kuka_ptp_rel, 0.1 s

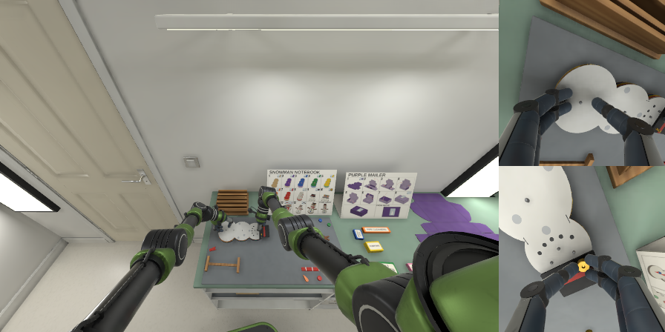R joints 1 38 28 20 -99 31, 592 -194 910, 3 -3 -100, 82 -57 4, 8, tips 0 -13 146, 12 13 146, -12 11 146. L joints -10 44 11 61 -62 66, 629 14 909, 1 -21 -98, 2 -98 21, 28, tips 0 23 145, 12 -22 147, -12 -22 147. Torso joints 837. Base. Camera 116 -18 1849, 72 -16 -68, -21 -98 0

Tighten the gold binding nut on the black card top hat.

R: PTP_REL {A1 0.66, A2 -3.55, A3 6.00, A4 3.89, A5 4.59, A6 10.93}
R: GRIP(0.0)
L: GRIP(31.2)
